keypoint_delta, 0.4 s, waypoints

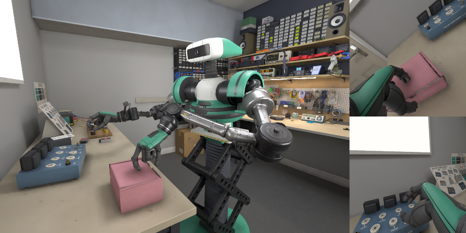R -423 193 837, -54 55 -64, -84 -45 31, 27, tips 15 26 124, 24 67 125, 7 68 125, -10 41 66, -21 39 60. L -103 280 587, -5 100 -3, 86 6 50, 56, tips 15 -11 124, 23 -82 126, 6 -82 126, -10 -40 66, -22 -39 59. Base. Camera 371, 0 17 99, 100 1 0

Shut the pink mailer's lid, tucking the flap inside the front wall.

R402476527502520519498502503t500500500i499500500m500500500r500500500l500500500 L500482492496500499504501504t500497500i500502500m500505500r500500500l500499499 B500500500
